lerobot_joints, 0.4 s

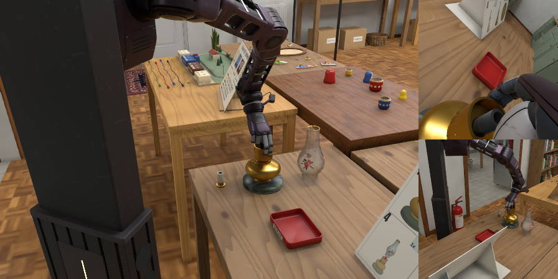R joints 70 23 -131 63 -82 75 3, 407 -240 130, 0 1 -100, -78 -63 0, 52, tips 13 7 105, 20 72 106, 5 71 105, -8 35 47, -18 35 43. Torso joints 858. Base. Camera -606 -554 684, 80 40 -44, 42 -91 -5
{"j1.pos": 70.1, "j2.pos": 23.3, "j3.pos": -131.4, "j4.pos": 63.2, "j5.pos": -81.9, "j6.pos": 75.0, "j7.pos": 3.5, "grip.pos": 64, "thumb_x.pos": 12.6, "thumb_y.pos": 7.5, "thumb_z.pos": 104.7, "index_x.pos": 19.6, "index_y.pos": 72.4, "index_z.pos": 105.7, "middle_x.pos": 4.6, "middle_y.pos": 71.0, "middle_z.pos": 105.4, "ring_x.pos": -8.1, "ring_y.pos": 34.9, "ring_z.pos": 47.4, "little_x.pos": -18.3, "little_y.pos": 35.2, "little_z.pos": 43.0, "t1.pos": 858.5, "forward.pos": 0.0, "left.pos": 0.0, "turn_left.pos": 0.0}

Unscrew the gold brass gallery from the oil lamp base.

{"j1.pos": 75.4, "j2.pos": 24.1, "j3.pos": -142.6, "j4.pos": 86.8, "j5.pos": -116.6, "j6.pos": 68.9, "j7.pos": -6.7, "grip.pos": 46, "thumb_x.pos": 12.9, "thumb_y.pos": 21.3, "thumb_z.pos": 103.5, "index_x.pos": 19.0, "index_y.pos": 67.8, "index_z.pos": 105.7, "middle_x.pos": 5.0, "middle_y.pos": 64.0, "middle_z.pos": 104.5, "ring_x.pos": -9.1, "ring_y.pos": 35.9, "ring_z.pos": 46.4, "little_x.pos": -18.0, "little_y.pos": 34.8, "little_z.pos": 43.0, "t1.pos": 857.5, "forward.pos": 0.0, "left.pos": 0.0, "turn_left.pos": 0.0}
